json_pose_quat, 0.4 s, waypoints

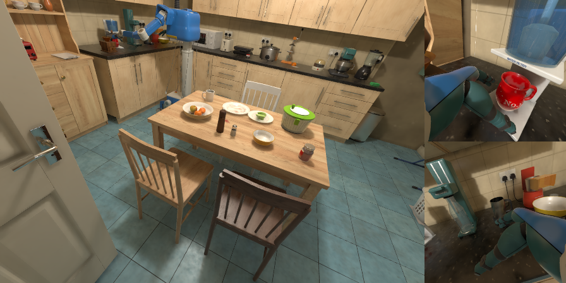R 478 -201 171, 39 73 -56, 88 -47 0, 96, tips 15 -12 123, 21 106 124, 4 106 125. L 696 405 96, 54 -57 -62, -73 -68 0, 96, tips 15 13 123, 21 -106 124, 4 -107 125. Base. Camera -1482 2242 525, 28 -76 -58, -90 -42 12
{"right": {"position": [0.478, -0.201, 0.171], "rotation": [0.243, -0.756, -0.456, -0.401], "gripper": 0.096, "thumb": [0.015, -0.012, 0.123], "index": [0.021, 0.106, 0.124], "middle": [0.004, 0.106, 0.125]}, "left": {"position": [0.696, 0.405, 0.096], "rotation": [0.173, 0.824, -0.361, 0.401], "gripper": 0.096, "thumb": [0.015, 0.013, 0.123], "index": [0.021, -0.106, 0.124], "middle": [0.004, -0.107, 0.125]}, "base": [0.000, 0.000, 0.000]}

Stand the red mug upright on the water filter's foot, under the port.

{"right": {"position": [0.478, -0.202, 0.171]}, "left": {"position": [0.610, 0.388, 0.110], "rotation": [0.175, 0.823, -0.362, 0.401], "thumb": [0.016, 0.012, 0.123]}}
